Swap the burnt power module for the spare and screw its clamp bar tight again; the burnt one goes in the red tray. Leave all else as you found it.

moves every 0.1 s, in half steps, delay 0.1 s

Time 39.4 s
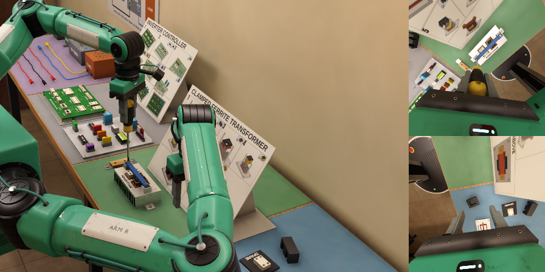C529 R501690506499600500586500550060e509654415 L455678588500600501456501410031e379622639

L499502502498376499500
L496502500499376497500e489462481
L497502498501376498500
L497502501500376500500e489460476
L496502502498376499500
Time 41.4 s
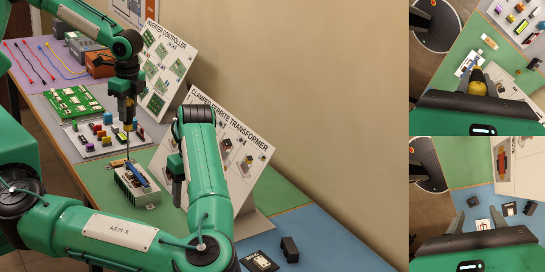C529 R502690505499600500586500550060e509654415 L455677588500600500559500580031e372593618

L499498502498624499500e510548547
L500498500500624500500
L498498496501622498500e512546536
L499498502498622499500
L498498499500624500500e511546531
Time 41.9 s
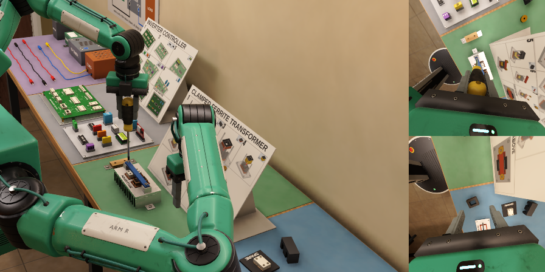C529 R502690506499600500586500550060e509654415 L455677588500600500599500485031e374605630

L500500500500624500500
L499498497500624500500e512540522
L497498498500622500500
L497498498500622500500e511538519
L497500498500624500500
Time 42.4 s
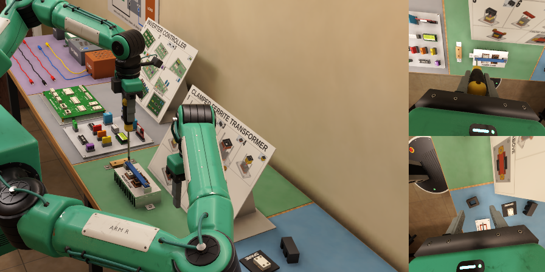C529 R502690506499600500586500550060e509654415 L456677588500600500532500405031e377616636

L497498501498624499500e511536516
L497498501498622499500
L498498499500622500500e511532512
L494500498501624498500
L495498497501624498500e512534510
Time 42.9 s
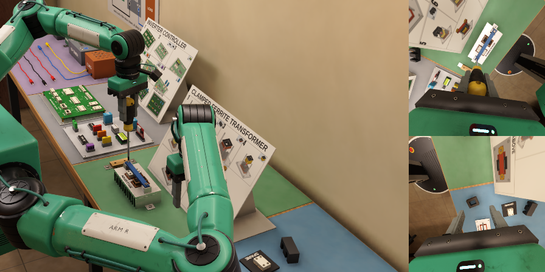C529 R501690506499600500586500550060e509654415 L456677588500600500430500429031e379626641

L497498498500624500500
L497498498500624500500e512532508
L496500502498622499500
L495500504498614499500e506530509
L497504501500574500500
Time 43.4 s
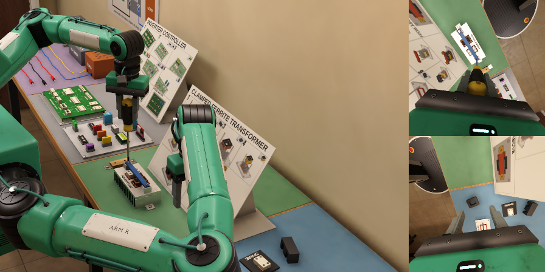C529 R502690506499600500586501550060e509654415 L455677588500600500405500531031e382634643

L496506500501522498500
L498504499500456500500
L497502498498406499500e493482496
L499502497500382500500
L499502497500376500500e491470492
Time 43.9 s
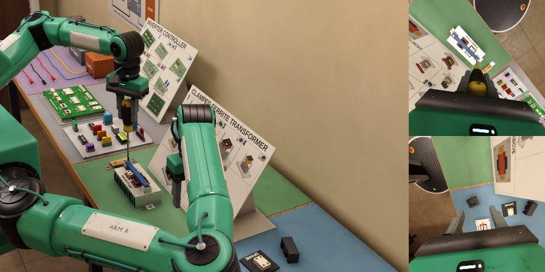C529 R501690506499600500586500550060e509654415 L455678588500600501405500531031e382634643

L500502500497374501500
L498502499498376499500e489468491
L498502499498376499500
L497502501498376499500e490468489
L500502500498376499500
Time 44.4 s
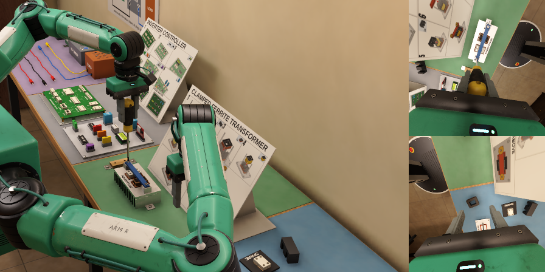C529 R501690506499600500586500550060e509654415 L455678588500600501429501429031e380626641

L499502502498374499500e493468486
L497502501498374499500
L499502502498376499500e489464484
L496502502498376499500
L500502500500376500500e491460477
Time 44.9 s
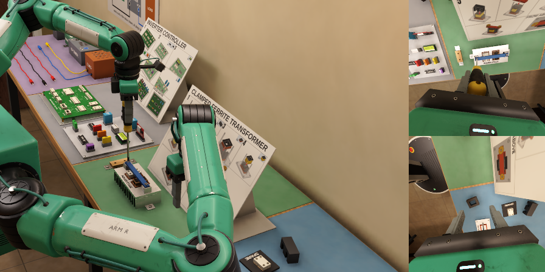C529 R501690506499600500586500550060e509654415 L455678588500600500531500405031e377617637

L497502501500376500500
L497502501500376500500e491458473
L496502500501376498500
L494502498501376498500e493456467
L494502498501376498500
